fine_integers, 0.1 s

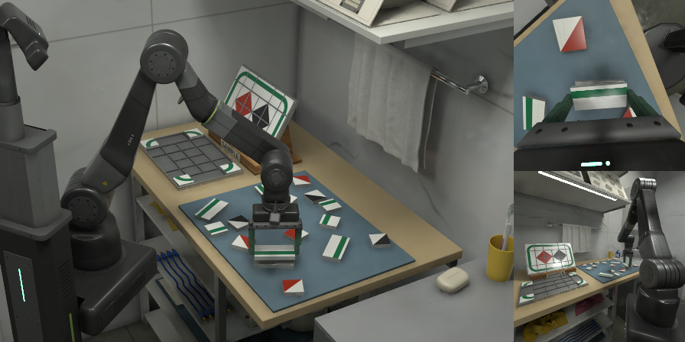R 185 -458 51, 0 0 -100, -45 89 0, 100. Base. Camera -1330 -1089 1215, 79 36 -50, 42 -91 2
18534,-45791,5108,7303,-30534,45,9954,0,0,0

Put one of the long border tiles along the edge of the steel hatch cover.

18530,-45825,5147,6306,-30760,13,8969,-2,0,1
